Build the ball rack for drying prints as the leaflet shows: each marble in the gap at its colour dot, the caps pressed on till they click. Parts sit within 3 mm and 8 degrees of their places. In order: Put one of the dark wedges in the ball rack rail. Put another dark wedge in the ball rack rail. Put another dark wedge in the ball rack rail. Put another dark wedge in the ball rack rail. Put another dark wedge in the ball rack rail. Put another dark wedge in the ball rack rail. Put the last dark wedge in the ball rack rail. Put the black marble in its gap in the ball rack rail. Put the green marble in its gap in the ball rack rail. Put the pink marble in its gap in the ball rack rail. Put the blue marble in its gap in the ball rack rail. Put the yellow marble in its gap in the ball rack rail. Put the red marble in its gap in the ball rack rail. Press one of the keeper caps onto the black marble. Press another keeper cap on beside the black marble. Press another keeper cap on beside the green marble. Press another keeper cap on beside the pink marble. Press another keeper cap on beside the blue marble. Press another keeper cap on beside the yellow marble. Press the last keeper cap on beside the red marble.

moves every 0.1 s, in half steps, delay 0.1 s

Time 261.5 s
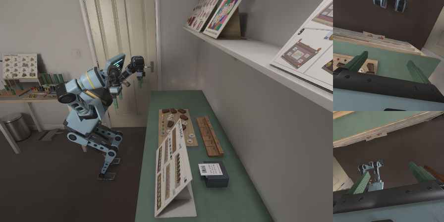C530 R418627492500600499500499400110e348598473 L439637602500600500499500600110e413614668

hold
R498494500 L500494500e508506497
R498480500e504492487 L498480500e519512493
R498464500e508480483 L498466500e515496492
R498454498500500498500e506468487 L498454500500500498500e501470492
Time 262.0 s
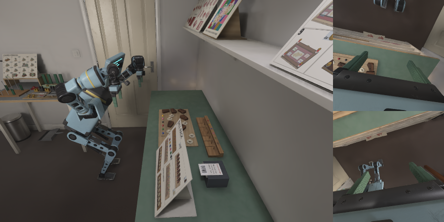C530 R418624492500600500500500400110e349597472 L439634602500600500499500600110e415615668

R498446500e505462495 L498446500e491454491
R498450500e506462497 L498450500e489452494
R502458500e504462497 L502458500e491456495
R502460500e504462497 L502460500e493458495
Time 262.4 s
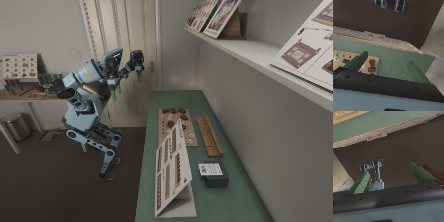C530 R417612492500600499500499400110e350588470 L438622602501600500499500600110e413605666

R502460500e506462499 L502460500e493458495
R502466500500500502500e506466497 L502466500e495464497
R502476500e505470493 L502478500500500502500e498470500
R504492501e503484493
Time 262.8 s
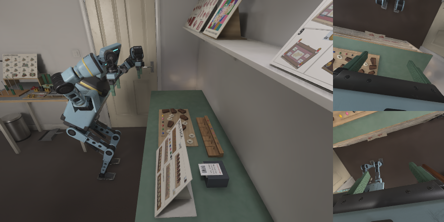C530 R418605492500600499500499400110e351582470 L439615602501600500499500600110e412598665

L502500502
hold
hold
hold
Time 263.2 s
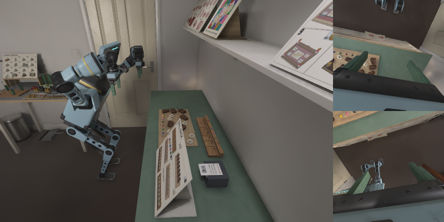C530 R418605492499600499500499400110e351580469 L439615602500600500499500600110e412596666

hold
B501498499
B504496497
B506493495
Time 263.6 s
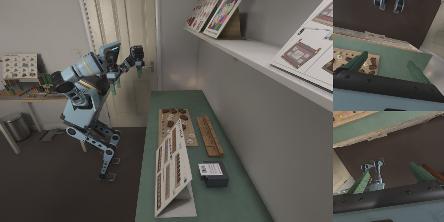C530 R418604491500600499500499400110e351580468 L439615601500600500499500600110e413596665

B508489494
L502500498 B511486492
B513484490
R502500498 B515481489
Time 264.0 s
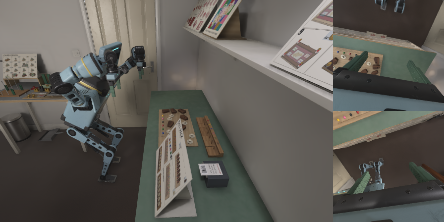C530 R420604485500600499498499400110e353580464 L443615594500600500501500600110e417596659

B517478487
B519476485
B520474484
B522472483
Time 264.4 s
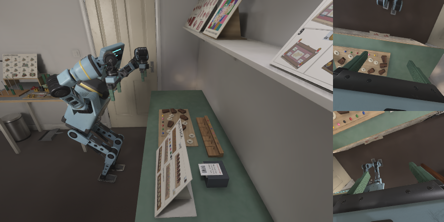C530 R424604469500600499493499400110e356580450 L453615577500600500506500600110e430596642

B524470482
B525468480
B526465479
B527464479
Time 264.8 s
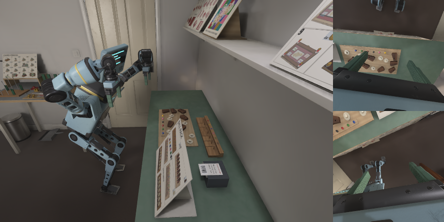C530 R427604452499600499488499401110e358580439 L461615559500600500511500599110e441596627

B529463478
B530462477
B530461476
B530461476
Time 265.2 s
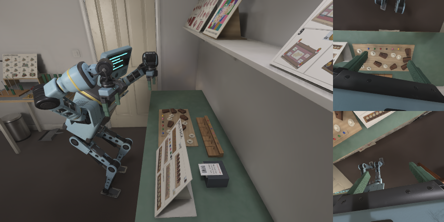C530 R430604428499600499481499402110e360580421 L472615533500600500518500598110e455596603

B531460476
B531460476
B531459476
B531460476
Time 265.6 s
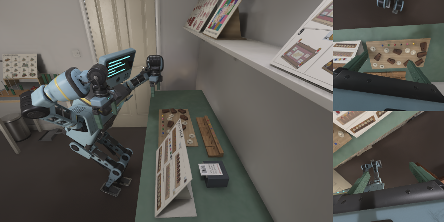C530 R431604403499600499474499403110e361580401 L480615504500600500525500597110e469596576

B530461476
B529461476
B529462477
B528463478
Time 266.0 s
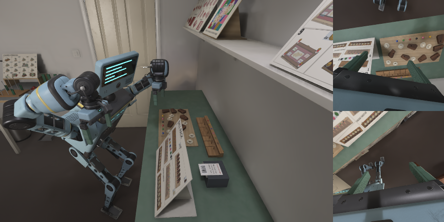C530 R430604379499600499467499406110e360580381 L487615476500600500532500595110e481596548

B527465479
B526467480
B525469481
B523471482
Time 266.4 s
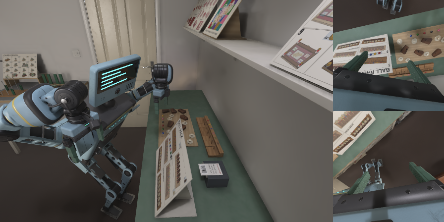C530 R428604357499600500461499408110e358580364 L491615450500600500538500592110e490596522

B522472483
B520474485
B518477486
B516480488
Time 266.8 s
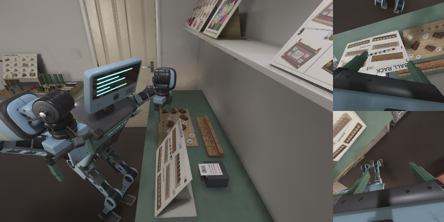C530 R426605338499600500456499410110e356580347 L493615428500600500543500590110e497596497

B514482489
B512485491
B509488492
B507491494
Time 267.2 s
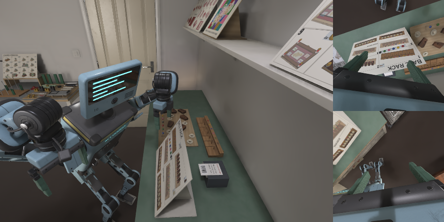C530 R424605329499600500454499411110e354580341 L494615417500600500545500589110e499596487

B505494496
B503497498
hold
hold
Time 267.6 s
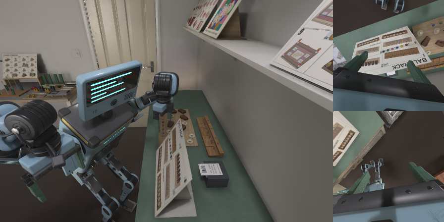C530 R423604326499600500453499412110e353580338 L494615413500600500546500589110e500596482

hold
hold
hold
hold
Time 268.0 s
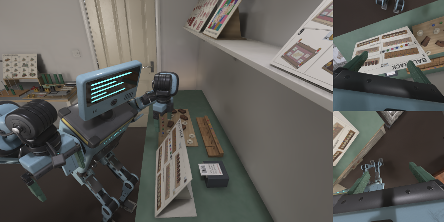C530 R423604327499600500453499412110e353580338 L494615414500600500546500589110e500596482

B498495500
B496488500
B495484500
B496486500
